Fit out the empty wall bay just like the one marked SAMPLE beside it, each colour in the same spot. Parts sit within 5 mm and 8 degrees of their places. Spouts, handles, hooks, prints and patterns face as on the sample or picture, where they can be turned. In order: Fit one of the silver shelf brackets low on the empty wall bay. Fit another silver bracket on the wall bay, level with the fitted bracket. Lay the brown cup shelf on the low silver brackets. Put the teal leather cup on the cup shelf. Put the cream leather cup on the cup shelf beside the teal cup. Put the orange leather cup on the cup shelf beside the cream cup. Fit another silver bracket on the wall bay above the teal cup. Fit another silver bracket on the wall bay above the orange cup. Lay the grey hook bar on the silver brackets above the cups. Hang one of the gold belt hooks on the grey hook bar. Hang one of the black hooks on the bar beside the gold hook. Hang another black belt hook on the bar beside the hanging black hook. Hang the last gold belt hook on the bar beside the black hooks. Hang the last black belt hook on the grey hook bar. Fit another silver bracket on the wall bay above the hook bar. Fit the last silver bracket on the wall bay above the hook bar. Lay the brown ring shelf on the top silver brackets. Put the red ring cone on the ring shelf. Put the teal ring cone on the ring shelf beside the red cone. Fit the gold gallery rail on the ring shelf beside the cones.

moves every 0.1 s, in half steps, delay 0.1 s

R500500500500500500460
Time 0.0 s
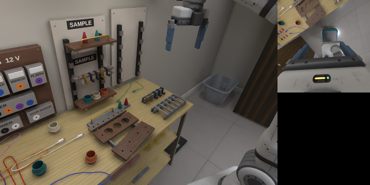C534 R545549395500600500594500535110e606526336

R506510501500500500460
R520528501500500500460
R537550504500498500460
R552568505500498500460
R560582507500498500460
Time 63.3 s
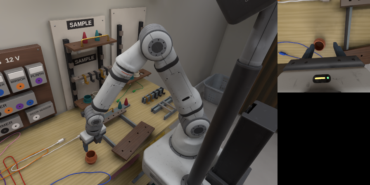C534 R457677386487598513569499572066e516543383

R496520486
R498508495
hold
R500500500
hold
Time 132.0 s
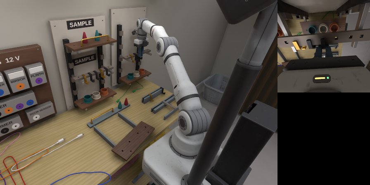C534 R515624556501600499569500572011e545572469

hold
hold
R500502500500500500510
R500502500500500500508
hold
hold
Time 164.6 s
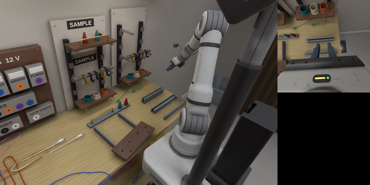C534 R569636525459583538569501572026e580535429

R566588492505500503500
R566590492504500505500
R564590491504500505500
R564592491506500506500
R559588491507500504500
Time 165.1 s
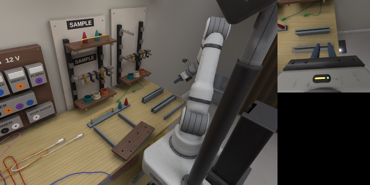C534 R586659524455579542569501572026e593544442

R550578491505500503500
R540566494504500502500
R525554495
R514542499
R505524498500500500500
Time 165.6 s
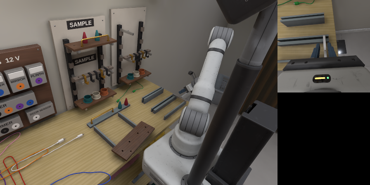C534 R596677522453576545569500572026e603554451

hold
R501502498
R500500500
hold
hold
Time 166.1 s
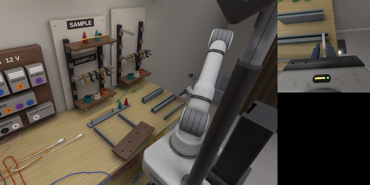C534 R597679522453576545569500572026e603555452

hold
R500516500
R500530500
R500540500
R500540500
R500540500
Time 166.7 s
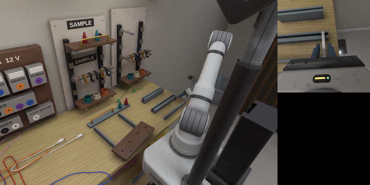C534 R597685522453576545569500572026e605559456

R500536500
R500520500
hold
hold
R500500500500502500474
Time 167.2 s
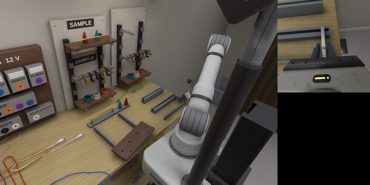C534 R597690522453576545569500572026e606562459

hold
hold
hold
hold
hold
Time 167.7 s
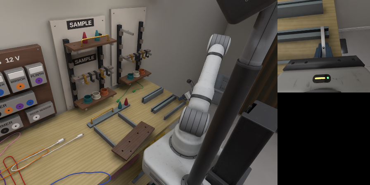C534 R597691522454576545570500572011e606562459

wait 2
R500480500
R500458500
R499442502
R495440504
R482438517
R467436532
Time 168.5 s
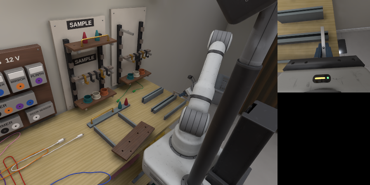C534 R596679523454576545570500572011e602554452

R454430548
R447422556
R444416558
R442416557
R443416560
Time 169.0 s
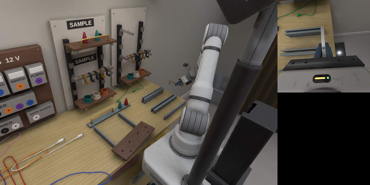C534 R583660535454577545570500572011e590547448

R443416560
R443416560
R441418559
R443416560
R444416558
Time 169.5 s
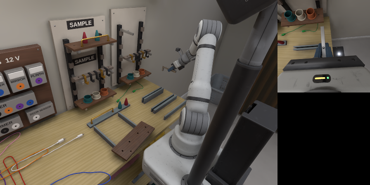C534 R569639550454577545570500572011e582545447

R444416558
R444418558
R444420558
R447424553
R457438543
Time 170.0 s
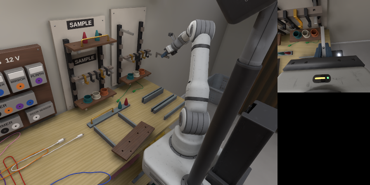C534 R554618565454577544570500572011e576547450

R470456531
R486476517
R494492506
hold
hold
